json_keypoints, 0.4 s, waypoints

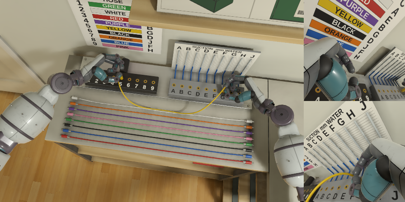R 952 -232 78, -1 92 -38, 100 2 0, 0, tips 24 48 133, 28 68 136, 8 54 88. L 933 195 132, 1 -91 -41, -100 -1 1, 3, tips 24 -42 133, 26 -75 135, 8 -54 93. Base. Camera 478 -9 1094, 34 6 -94, 16 -99 -1
{"right": {"points": [953.5, -342.6, 124.0, 941.9, -231.9, 78.0, 961.9, -231.6, 78.0], "thumb": [24.1, 48.4, 133.4], "index": [27.8, 67.6, 135.8], "middle": [8.5, 54.4, 88.2]}, "left": {"points": [932.4, 304.8, 181.0, 921.9, 195.1, 132.2, 944.5, 195.4, 132.0], "thumb": [24.4, -41.7, 133.0], "index": [26.5, -75.3, 135.4], "middle": [8.3, -54.4, 92.7]}, "base": [0.0, 0.0, 0.000]}

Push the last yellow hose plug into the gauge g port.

{"right": {"points": [956.3, -349.4, 118.2, 944.5, -237.5, 75.0, 964.5, -237.2, 75.1], "thumb": [25.3, 55.3, 130.4], "index": [28.9, 61.6, 132.7], "middle": [8.5, 54.5, 87.8]}, "left": {"points": [933.0, 304.5, 180.6, 922.5, 194.8, 131.8, 945.1, 195.1, 131.5], "thumb": [24.6, -41.3, 133.2], "index": [26.9, -75.7, 134.9], "middle": [8.4, -54.7, 93.0]}}
